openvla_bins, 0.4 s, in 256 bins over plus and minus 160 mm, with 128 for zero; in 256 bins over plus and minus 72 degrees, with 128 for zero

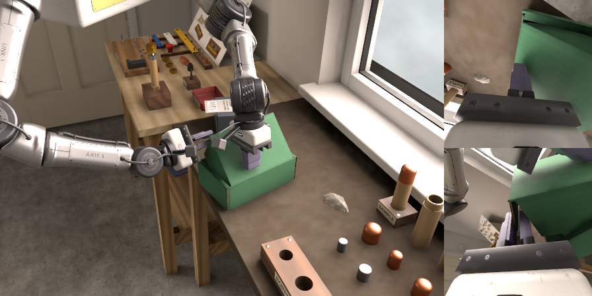R -37 -24 1082, 83 -33 45, 37 93 -1, 10. L 72 35 1039, 9 88 47, -55 -36 76, 0. Base. Camera 738, -1 -82 -58

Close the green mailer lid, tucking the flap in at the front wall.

122 130 125 129 128 128 34 128 128 128 128 128 128 5 128 128 128
